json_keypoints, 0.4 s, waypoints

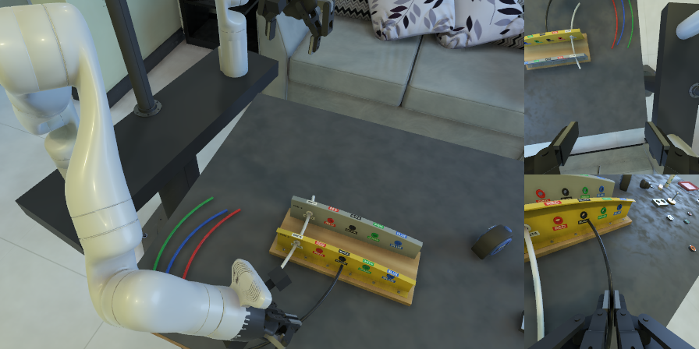R 690 -393 58, 46 49 -74, 86 -45 24, 5. L 464 -12 348, -3 -8 -100, -100 -2 4, 85. Camera 786 -621 741, -36 55 -76, 84 54 -1
{"right": {"points": [634.6, -452.0, 146.1, 679.5, -387.3, 54.8, 700.8, -398.5, 60.7]}, "left": {"points": [468.2, -2.5, 467.9, 411.5, -13.5, 350.3, 516.8, -11.2, 346.5]}}

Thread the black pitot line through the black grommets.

{"right": {"points": [631.5, -451.6, 145.8, 678.8, -387.8, 55.3, 696.0, -396.8, 60.1]}, "left": {"points": [468.0, -2.4, 468.0, 411.3, -13.5, 350.4, 516.6, -11.2, 346.6]}}
